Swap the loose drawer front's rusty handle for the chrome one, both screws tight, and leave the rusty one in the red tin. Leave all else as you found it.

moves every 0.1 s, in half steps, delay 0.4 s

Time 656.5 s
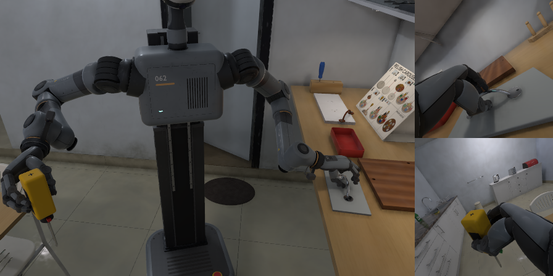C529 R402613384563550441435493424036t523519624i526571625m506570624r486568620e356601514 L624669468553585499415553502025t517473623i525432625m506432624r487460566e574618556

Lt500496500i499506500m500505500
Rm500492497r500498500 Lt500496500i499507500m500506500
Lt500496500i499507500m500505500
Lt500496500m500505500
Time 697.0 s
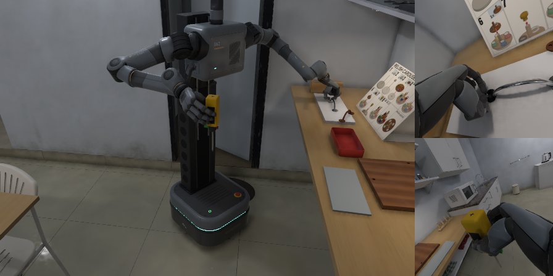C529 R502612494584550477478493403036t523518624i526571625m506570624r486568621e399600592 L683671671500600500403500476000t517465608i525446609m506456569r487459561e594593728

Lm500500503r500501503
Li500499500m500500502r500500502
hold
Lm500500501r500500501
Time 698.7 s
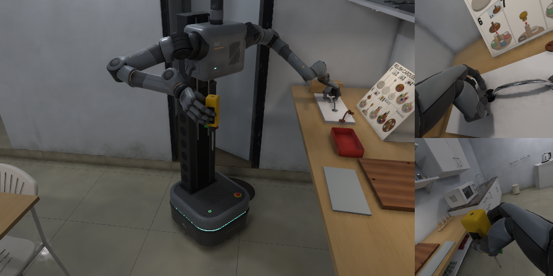C529 R502612494584550477478493403035t524519624i526571625m506570624r486567621e399600592 L683671671500600500403500476006t517470608i525438609m506456575r487460566e595593728

L498464501e516486492
L499484503
hold
hold
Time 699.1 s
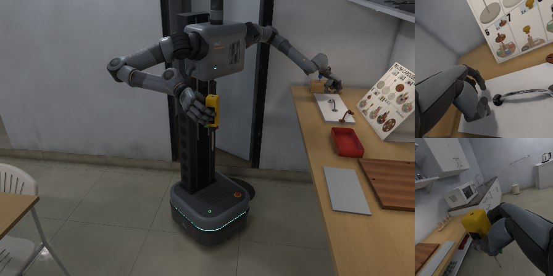C529 R502612494584550477478493403035t524519624i526571625m506570624r486567621e399600592 L683659671500600500403500476006t517470608i525438609m506456575r487460566e593589730

hold
L497502503
Rt500530492 Lt500503504i500495506m500500504
Lt500514512i501482514m500498520
Lt500529515i503466515m500477541
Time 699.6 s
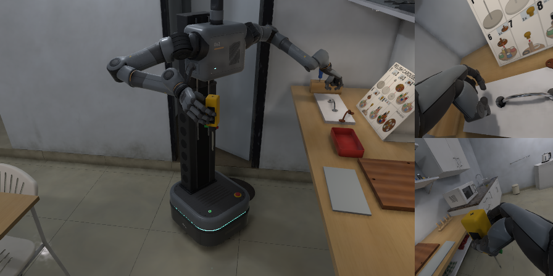C529 R502612494584550477478493403035t524519624i526571625m506570624r486567621e399600592 L683656671500600500403500476006t517470608i525438609m506456575r487460566e593588731

Lt500534511i503466508m500445544
Lt501527504i502474500m500446529
Lt500517499m500459509
Lm500481500
Lt500504499
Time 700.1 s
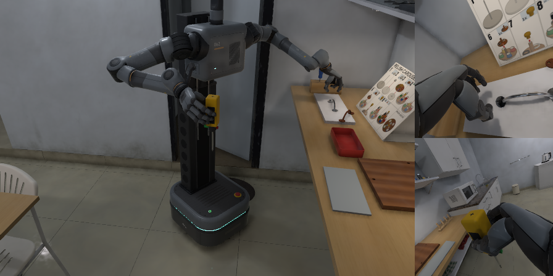C529 R502612494584550477478493403035t524518624i526571625m506570624r486568621e399600592 L683656671500600500403500476044t517490622i527412625m506447607r487460566e593588731

hold
hold
L497502492497504499500t500497501i499507502m500503500
L498502482495508498500t500492502i499513502m500508500
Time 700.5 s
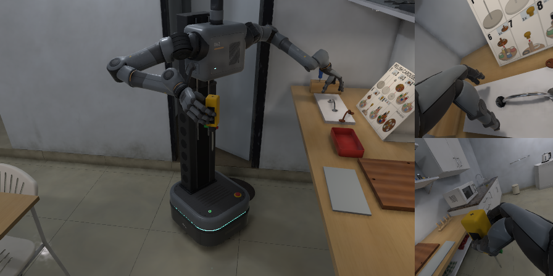C529 R502612494584550477478493403035t523518624i526571625m506570624r486568621e399600592 L683656671500600500403500476096t517512622i529393623m506395625r487460566e593588731

L497502463492516496500t500488502i499515501m500511500
L499502445490522495500t500490501i499511500m500511500
L498502430487528492500t500489500i499509500m500511500
L498502424486530490500t500490500i499511500m500512500e532504476
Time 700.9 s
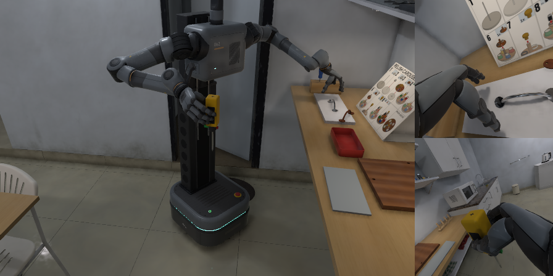C529 R502612494584550477478493403035t523518624i526571625m506570624r486568621e399600592 L683656670501600499402500478096t517512622i529397624m506395625r487460566e593588731

L497502422486532490500t500490500m500512500
L497502422485532493500t500491500i500503500m500505500
L497502422485532493500t500497500i500501500m500505500
L499500422484532491500t500498500
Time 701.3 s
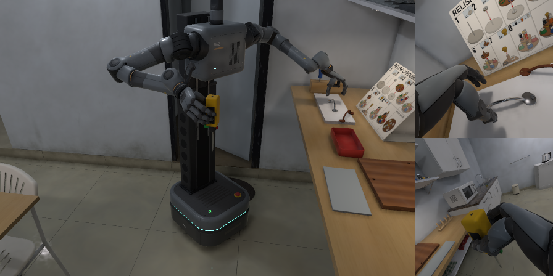C529 R502612494584550477478493403035t523518624i526571625m506570624r486568621e399600592 L683656656504599491400504495070t517498624i527413625m506409625r487460566e594590729

L499502422484532491500t500502500m500501500
L500502423484532491500t500495499i500503499m500503499r500500499
L499502428485530493500t500499500i500501500m500501500r500500501
L499502439487526494500t500497500i500502500m500503500r500500501
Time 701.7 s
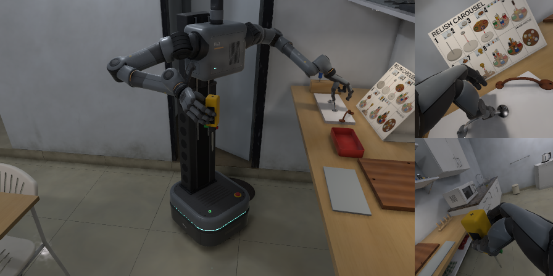C529 R502612494584550477478493403036t523518624i526571625m506570624r486568621e399600592 L683656638507598479402511518054t517489624i527419625m506418625r487460566e599592725

L498506460490518495500i500499500m500499500r500500501
L497510480493510498500t500499500m500499500
Lm500499500
L497504503
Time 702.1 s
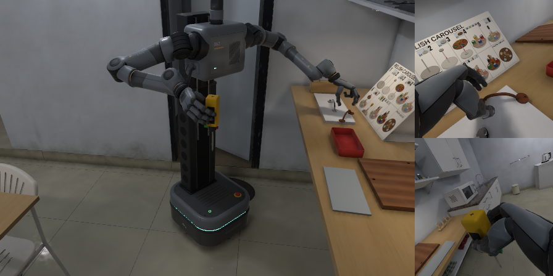C529 R502612494584550477478493403036t523518624i526571625m506570624r486568621e399600592 L683656619506594467411520541050t517487624i526421625m506421625r487460567e605597718

hold
hold
hold
hold
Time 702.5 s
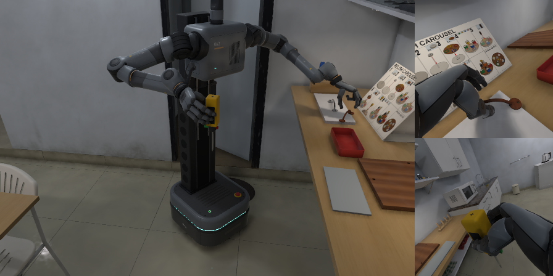C529 R502612494584550477478493403036t523518624i526571625m506570624r486568621e399600592 L683658615505593464413522544049t517486624i527420625m506420625r487460567e605599717

hold
L500500506
hold
L498500505
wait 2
L497512503t500495500i499505500m500506500
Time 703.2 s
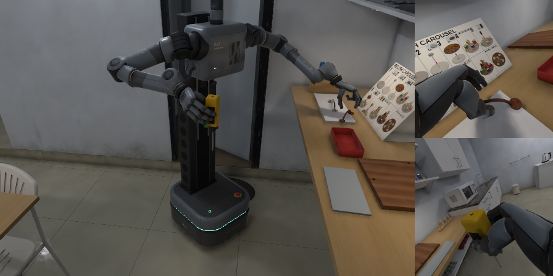C529 R502612494584550477478493403036t523518624i526571625m506570624r486568621e399600592 L684658615506593464413522544049t517486624i527420625m506420625r487460567e605599717

L497526503t500489500i499511500m500511500
L497534499499500498500t500497500i500501500m500501500r500500499
L499536496t500494499i500502500m500502499r500500497
L498534494t500498500i500504500m500504500r500500499
L500526494t500496500i500505500m500505500r500500501
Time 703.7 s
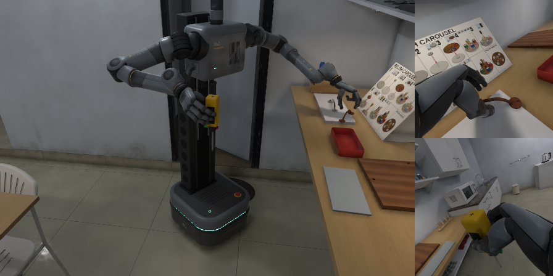C529 R502612494584550477478493403036t523518624i526571625m506570624r486568621e399600592 L683659615505593464413522544045t517484624i526423625m506423625r487460567e605599717

L500514500t500497500i500505500m500504500
Rr500497499 L499504503t500497500i500502500r500500501
Lt500495499i500503499m500502499r500500497
Lt500496500i500505500m500505500r500499500
